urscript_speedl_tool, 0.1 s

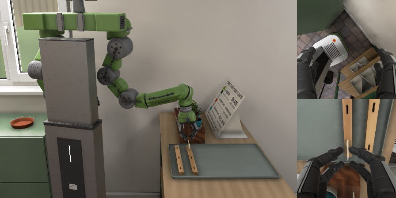R 212 706 1511, 13 99 0, -99 13 1, 11, tips 19 -14 146, 18 14 147, -18 13 147, -18 -13 147. L -414 680 1950, 0 100 0, 71 0 71, 126, tips 18 74 147, 18 -74 147, -18 -74 147, -18 74 147. Base. Camera 797, 0 31 95, 100 1 0

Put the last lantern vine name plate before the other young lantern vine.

speedl(in_tool([-0.005, 0.004, 0.080, -0.08, 0.06, -0.01]), a=5) # right
rq_move(229) # right
set_thumb([0.000, 0.000, 0.000]) # right
set_index([0.000, 0.000, 0.000]) # right
set_middle([0.000, 0.000, 0.000]) # right
set_ring([0.000, 0.000, 0.000]) # right
speedl(in_tool([0.000, 0.000, 0.000, 0.00, 0.00, 0.00]), a=5) # left
rq_move(0) # left
set_thumb([0.000, 0.000, 0.000]) # left
set_index([0.000, 0.000, 0.000]) # left
set_middle([0.000, 0.000, 0.000]) # left
set_ring([0.000, 0.000, 0.000]) # left
set_base([0.000, 0.000, 0.00])
